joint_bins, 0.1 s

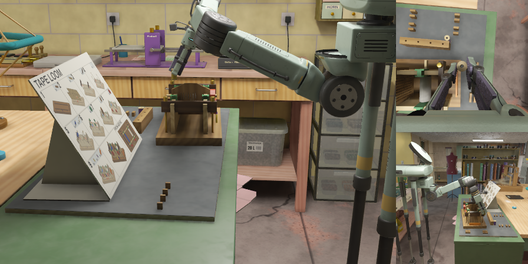R joints -2 114 83 87 93 98 -89, 709 -368 1032, 45 3 -90, 8 -100 1, 19. Torso joints 620. Base. Camera 474 1246 1306, 9 -95 -29, -100 -10 0

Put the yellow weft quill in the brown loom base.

118 131 119 142 122 131 127 23 128 128 128 128
